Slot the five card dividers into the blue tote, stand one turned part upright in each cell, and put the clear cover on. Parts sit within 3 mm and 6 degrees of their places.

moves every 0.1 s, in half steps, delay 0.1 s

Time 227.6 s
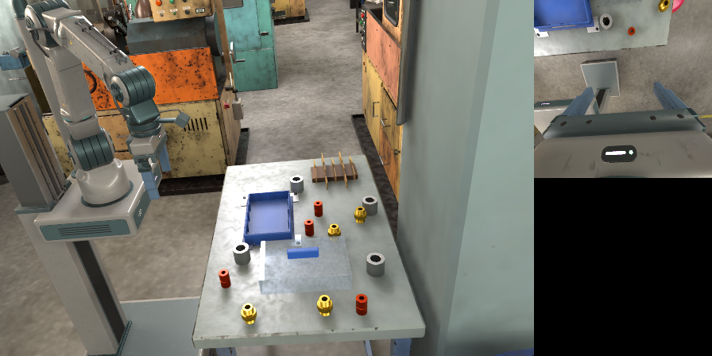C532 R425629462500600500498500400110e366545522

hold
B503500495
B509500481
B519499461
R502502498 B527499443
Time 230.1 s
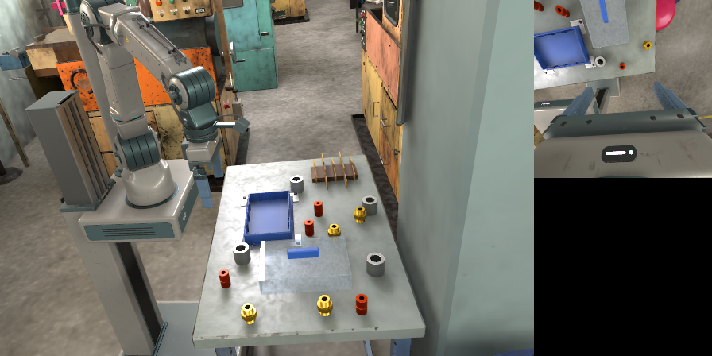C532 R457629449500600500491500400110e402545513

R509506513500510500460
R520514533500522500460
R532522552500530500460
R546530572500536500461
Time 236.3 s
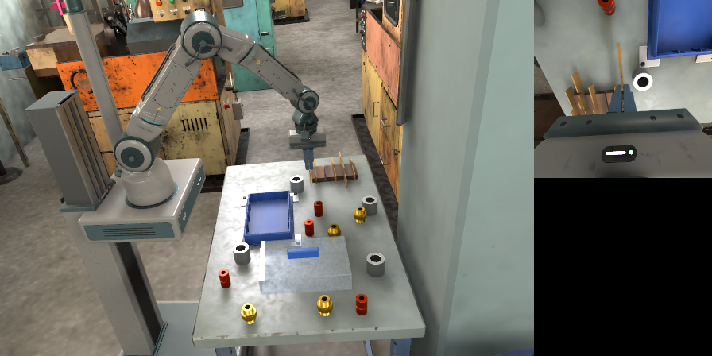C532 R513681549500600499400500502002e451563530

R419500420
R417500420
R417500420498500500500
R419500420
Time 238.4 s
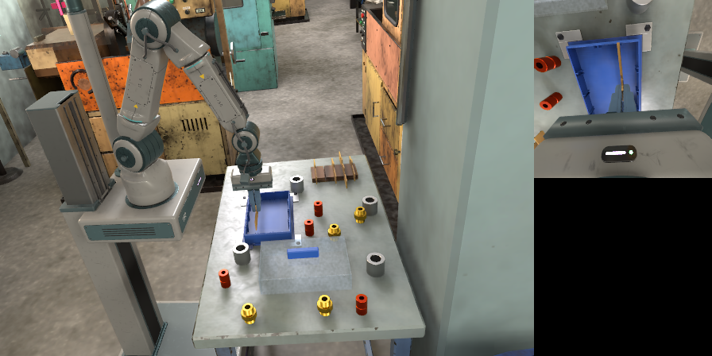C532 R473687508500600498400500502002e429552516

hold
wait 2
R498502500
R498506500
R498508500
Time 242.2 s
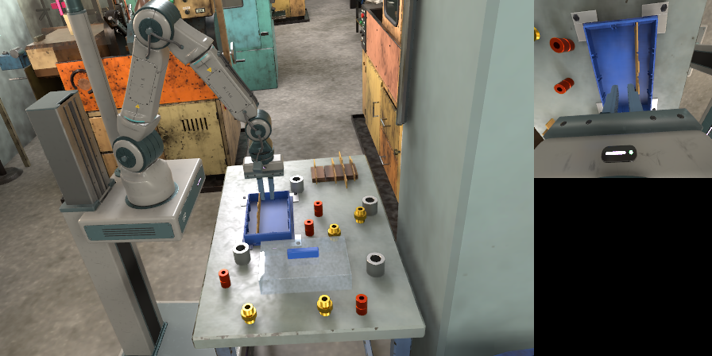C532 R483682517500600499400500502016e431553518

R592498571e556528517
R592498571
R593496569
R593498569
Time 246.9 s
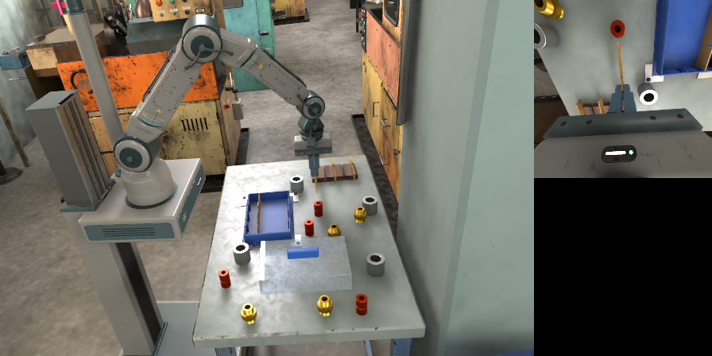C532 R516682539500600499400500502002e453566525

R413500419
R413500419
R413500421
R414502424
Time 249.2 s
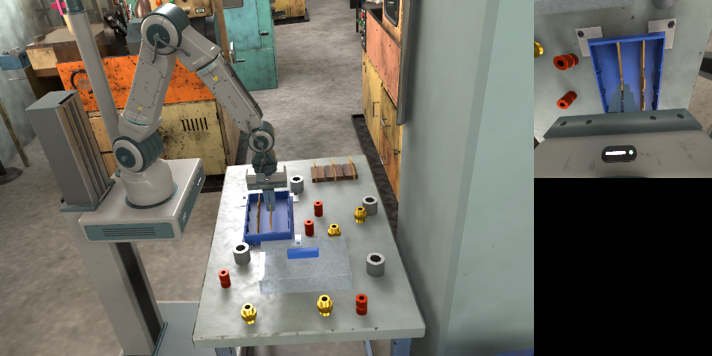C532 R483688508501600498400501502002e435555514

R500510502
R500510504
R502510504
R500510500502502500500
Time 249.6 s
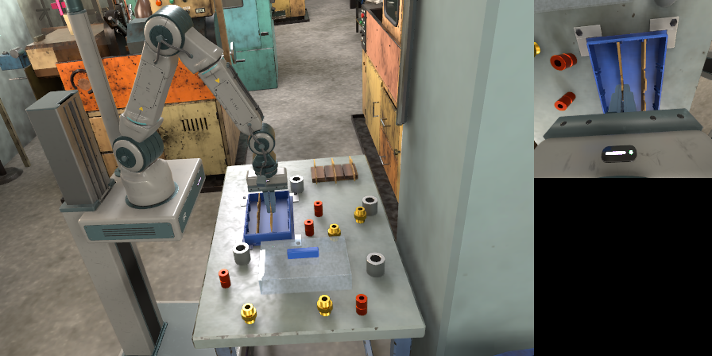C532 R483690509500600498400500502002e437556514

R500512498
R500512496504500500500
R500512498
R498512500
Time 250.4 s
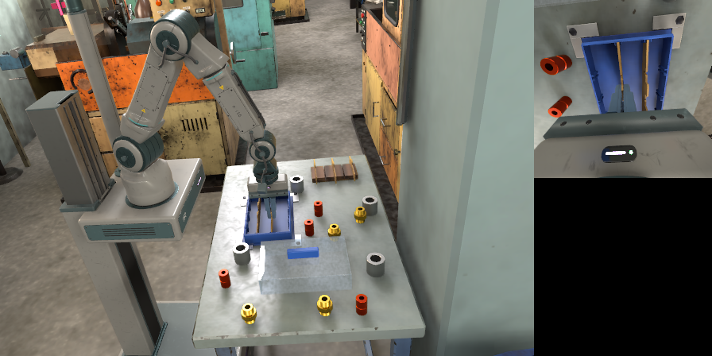C532 R483694508500600500400500503002e440559511

R500510500
R500508500e505506493
hold
hold
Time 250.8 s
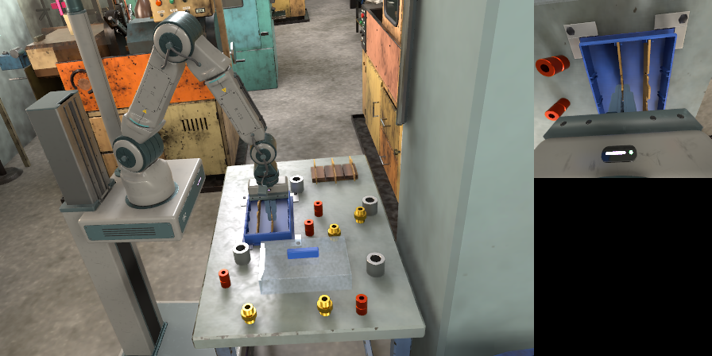C532 R483696508500600499400500503002e442560511

hold
R500502500502500500514
hold
hold
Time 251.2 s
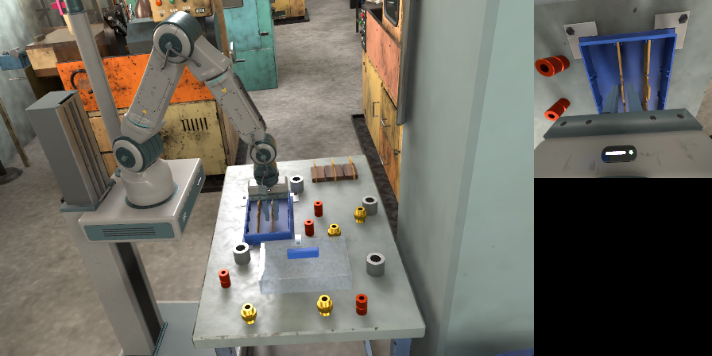C532 R483696508500600500400500503016e442560510

hold
R500490500
R500472500
R502452502
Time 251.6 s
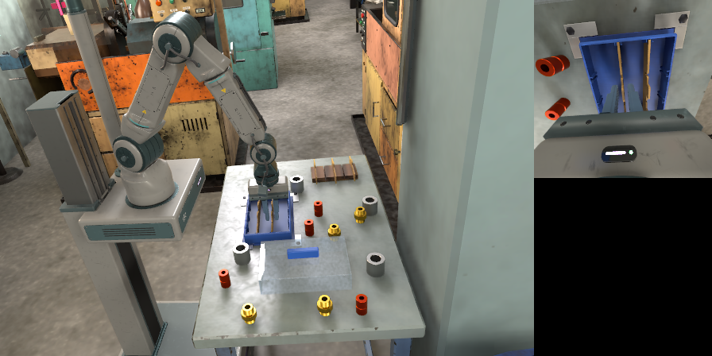C532 R483695509500600500400500503016e441560510

R503438506
R515442526
R530456550
R548474576
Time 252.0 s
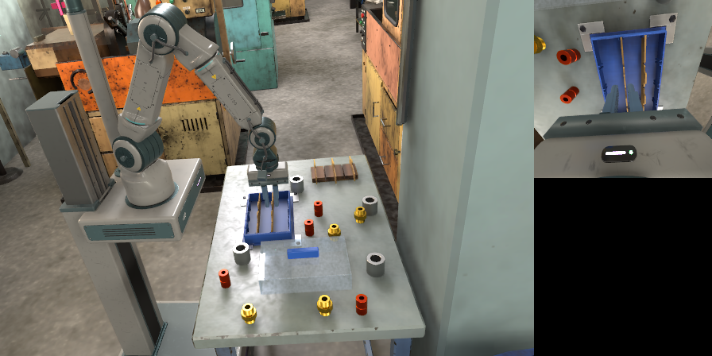C532 R486683513500600500400500503016e433554515

R556488589
R557496595
R557498595e540518533
R557498595e542520533
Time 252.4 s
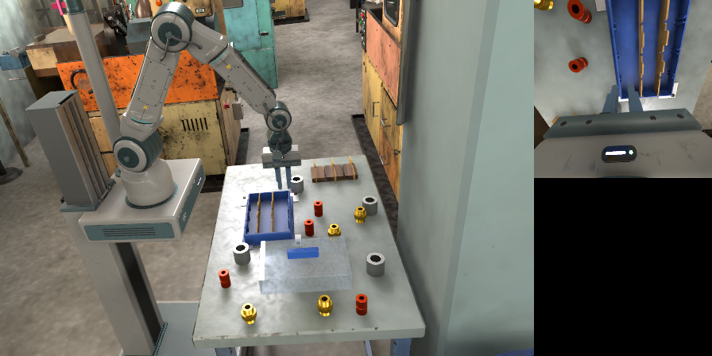C532 R496682530500600500400500503016e438556520

R559498596e542524535
R559498596e542526541
R557496595e542528541
R558496593e539530543
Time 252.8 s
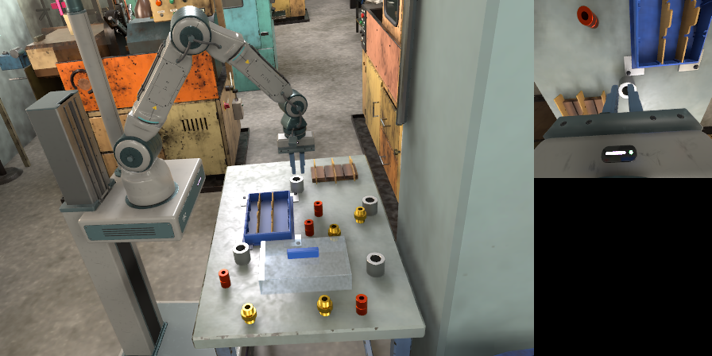C532 R509681551500600500400500503016e448562530

R556498593e539534543
R551502584e538536541
R542508569e534532534
R531514548e529528526
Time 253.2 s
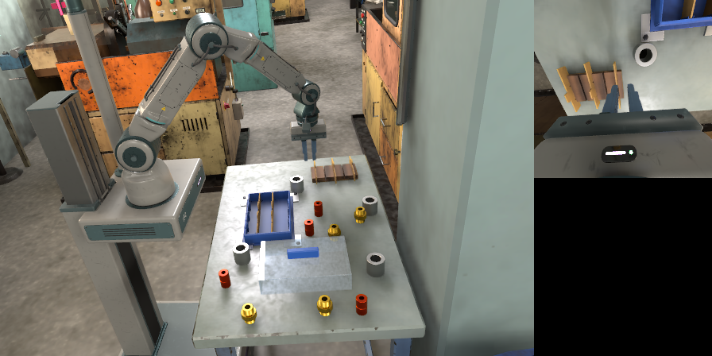C532 R519681568500600500400500503016e456569538

R517520528e520522516
R507518513e513514510
R502510502e506506503
R502504500e502502500
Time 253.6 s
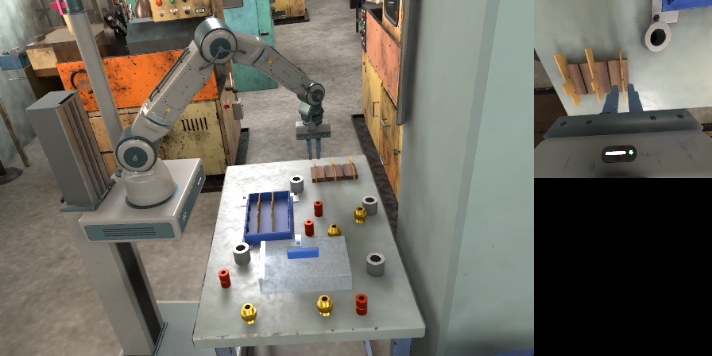C532 R521684572500600500400500502016e459572541

R500502498e500502500
hold
hold
hold
R500510500
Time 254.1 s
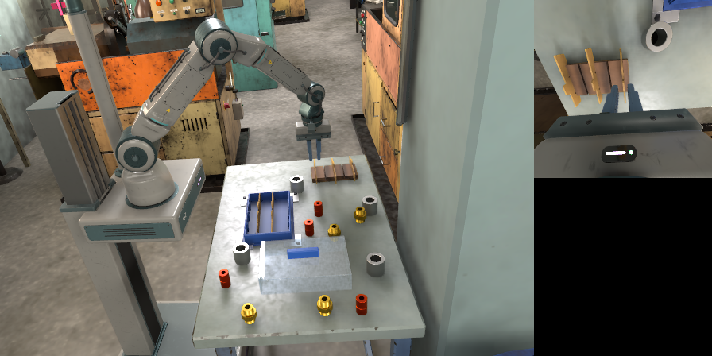C532 R521685572500600500400500503016e459572541

R500518500
R498532500
R498538500
R498542500
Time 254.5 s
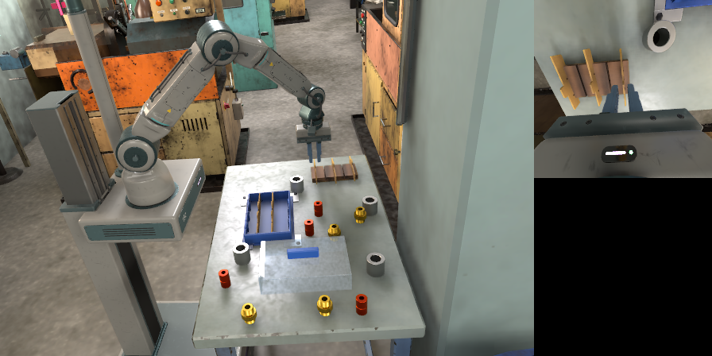C532 R521688572500600500400500503016e460573541

R500536500
R500524500
R500512500
R500504500498500500500
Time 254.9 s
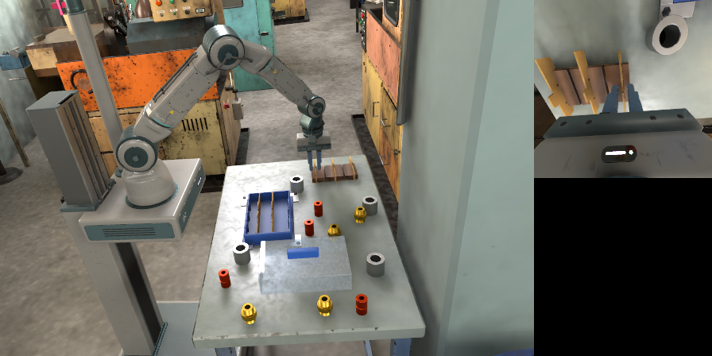C532 R521695572500600501400500503016e463577542

hold
hold
R500500498500500500484
hold
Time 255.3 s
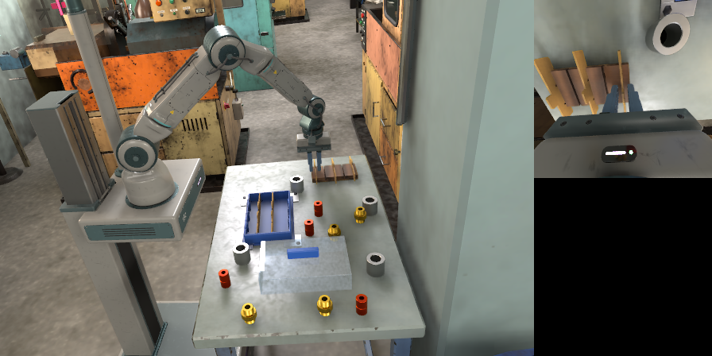C532 R521696572500600500400500503016e464577543

R500500500
hold
R500496500
R500480500
R498460498
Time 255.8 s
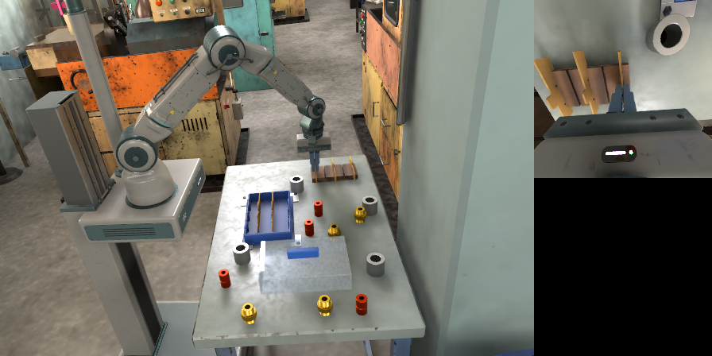C532 R521695572500600500400500503002e463576543

R490448483500494500500e475466475
R480448467500488500500
R471462452500476500500
R468476448500466500500
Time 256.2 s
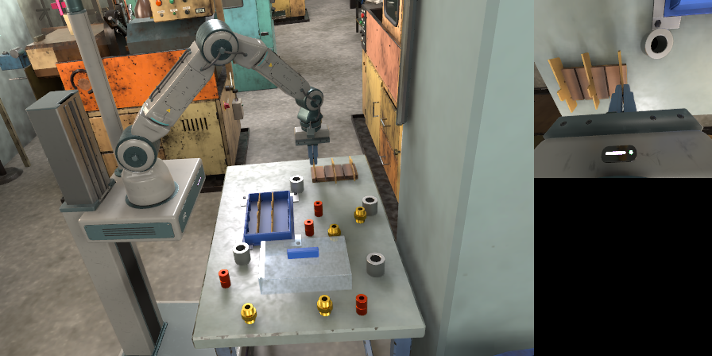C532 R519687569500600500400500499002e459571539

R466486444500460500500
R465490440500460500500
R463494439500460500500
R461496439500460500500
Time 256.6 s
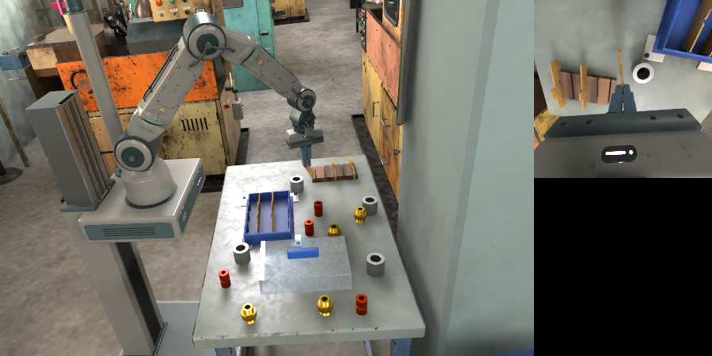C532 R512683558501600500404501473002e453565531

R461496439500460500500
R461496435500460500500
R461494435500460500500
R461496435498460500500e465484456
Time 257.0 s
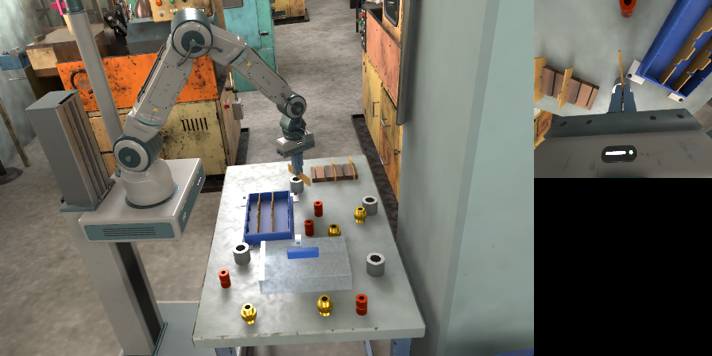C532 R505682545502600500415501448002e447561523

R461496437498460500500
R461496437498460500500
R461494437500460500500
R461496437500460500500
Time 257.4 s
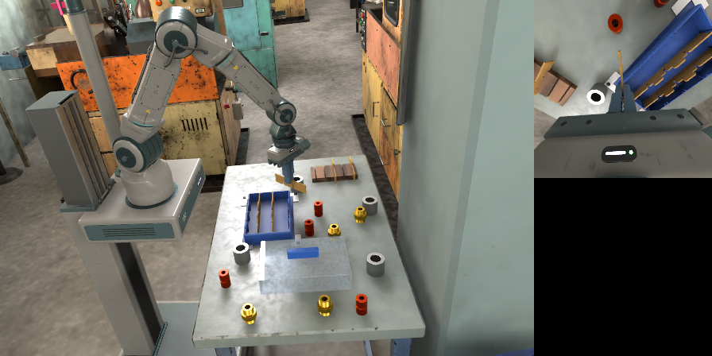C532 R497681532502600500433501426002e440558514

R463496437500460500500
R463496439498458500500
R463496439498458500500
R465498441498460500500
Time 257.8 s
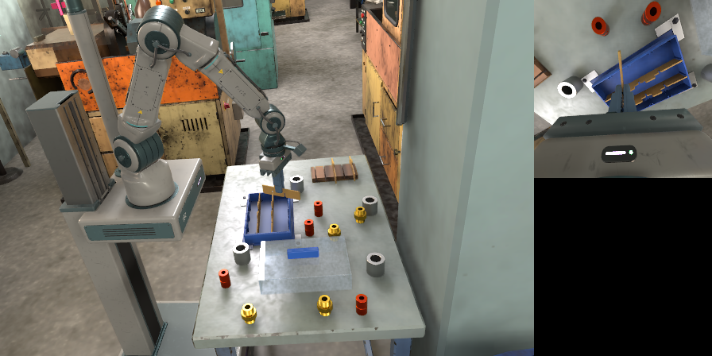C532 R490681520503600500456501410002e432555508

R466502446498460500500
R470506448498462500500
R471514454498466500500
R476520461500472500500e488508464
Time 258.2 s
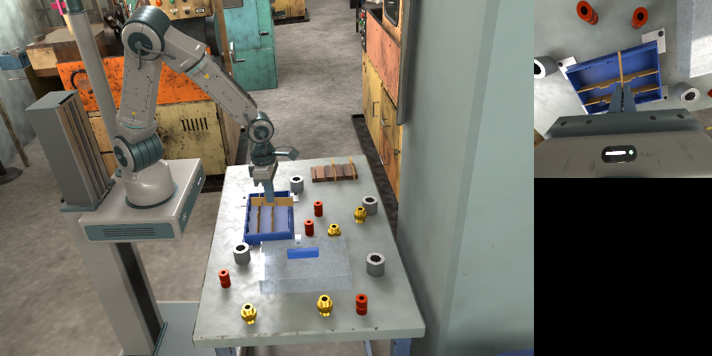C532 R483681509503600500483500401002e426554503

R483524472500482500500e500510470
R490524483500492500500
R495518493
R500510498
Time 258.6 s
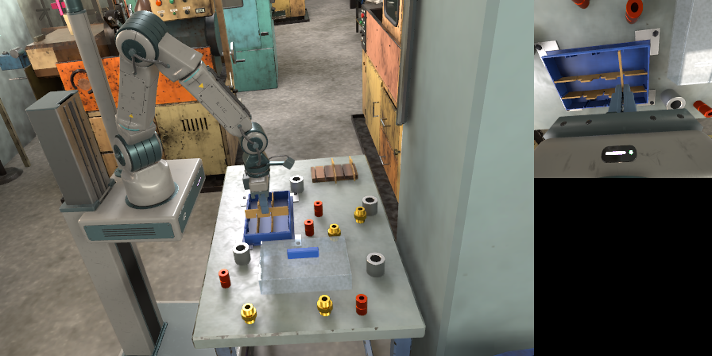C532 R479685502503600500497500400002e425556497

hold
R500500500
hold
R500500502500498500500
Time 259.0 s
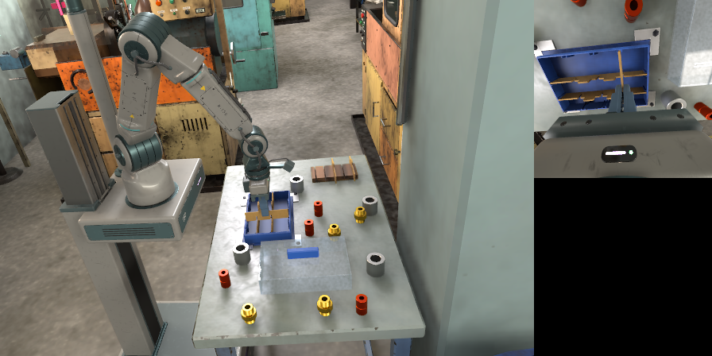C532 R479687502503600500497500400002e426556496

R500500500
hold
hold
R500502498
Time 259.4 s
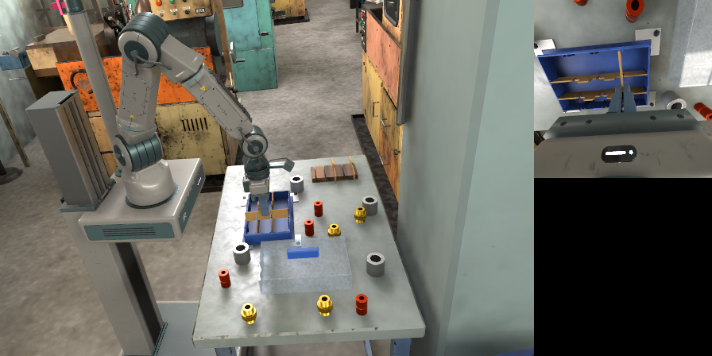C532 R479687502503600500498500400002e426556496

R502504498
R502504498
hold
hold
